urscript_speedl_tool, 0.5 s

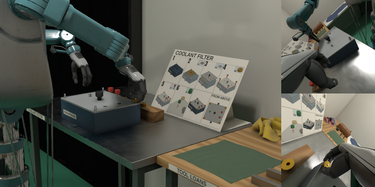R -16 404 1553, 0 100 0, 71 0 -70, 19, tips 14 30 124, 24 61 125, 6 68 125. L -275 388 1786, 0 100 0, -74 0 68, 50, tips 15 -14 124, 22 -79 125, 4 -79 125. Base. Camera 511, 0 24 97, 100 0 0

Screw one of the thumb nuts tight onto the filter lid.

speedl(in_tool([0.001, 0.003, -0.001, 0.00, 0.00, 0.65]), a=5) # right
rq_move(245) # right
set_thumb([0.000, -0.002, 0.000]) # right
set_index([-0.001, 0.001, 0.000]) # right
set_middle([-0.001, 0.000, 0.000]) # right
speedl(in_tool([0.000, 0.000, 0.000, 0.00, 0.00, 0.00]), a=5) # left
rq_move(122) # left
set_thumb([0.000, 0.000, 0.000]) # left
set_index([0.000, 0.000, 0.000]) # left
set_middle([0.000, 0.000, 0.000]) # left
set_base([0.000, 0.000, 0.000])
